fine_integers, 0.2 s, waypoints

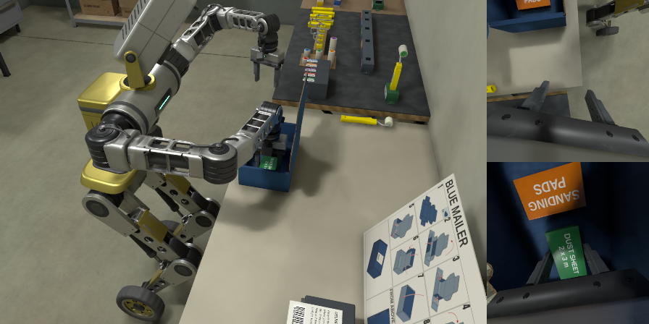R 420 58 798, 0 0 -100, 100 1 0, 58. L 351 353 940, 0 0 -100, -94 33 0, 70. Base. Camera 579 -882 1658, -19 72 -66, 97 24 -1
42020,5776,79814,-22112,-22315,-53,5787,35068,35332,94031,18202,-25604,20,6974,0,0,0

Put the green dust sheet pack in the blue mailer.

42021,5790,79807,-22112,-22320,-45,7151,35069,35305,94051,18220,-25583,39,6974,-1,2,1
